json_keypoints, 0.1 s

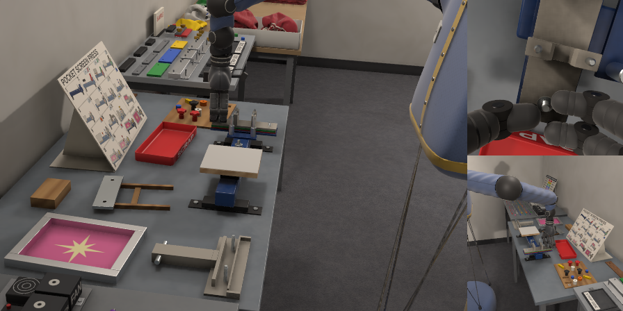R 684 -444 88, 0 0 -100, -15 99 0, 5, tips 0 -16 159, 15 14 160, -15 10 159. Base. Camera 476 1348 801, 8 -90 -42, -99 -11 5
{"arm": {"points": [683.6, -444.1, 207.6, 685.8, -456.2, 87.6, 682.0, -431.1, 87.7], "thumb": [0.0, -15.5, 158.8], "index": [15.2, 14.5, 159.7], "middle": [-15.2, 10.2, 158.9]}, "base": [0.0, 0.0, 0.000]}

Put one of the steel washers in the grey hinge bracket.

{"arm": {"points": [683.7, -444.1, 207.6, 686.1, -457.4, 87.6, 682.0, -430.0, 87.7], "thumb": [0.0, -17.6, 158.8], "index": [15.2, 15.9, 159.7], "middle": [-15.2, 12.2, 158.9]}}
